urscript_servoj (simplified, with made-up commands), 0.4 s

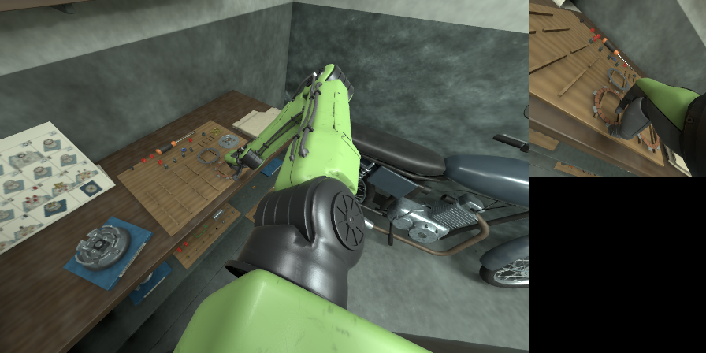R joints -50 95 113 -42 105, 405 -476 48, 9 -16 -98, 94 -31 14, 15, tips 15 26 125, 15 68 126, 6 43 74, -10 40 66. Torso joints 749. Base. Head -66 52. Camera 81 -69 647, 25 -56 -79, -91 -41 0
servoj([-0.8654, 1.6654, 1.9716, -0.7288, 1.8323])
rq_move(215)
set_thumb([0.015, 0.026, 0.125])
set_index([0.015, 0.068, 0.126])
set_middle([0.006, 0.043, 0.074])
set_ring([-0.010, 0.040, 0.066])
set_torso([0.749])
set_base([0.000, 0.000, 0.0000])
set_head([-1.1527, 0.9090])

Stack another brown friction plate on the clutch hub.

servoj([-0.8726, 1.6700, 1.9586, -0.7004, 1.8386])
rq_move(214)
set_middle([0.006, 0.044, 0.074])
set_ring([-0.010, 0.040, 0.067])
set_base([0.000, 0.000, -0.0006])
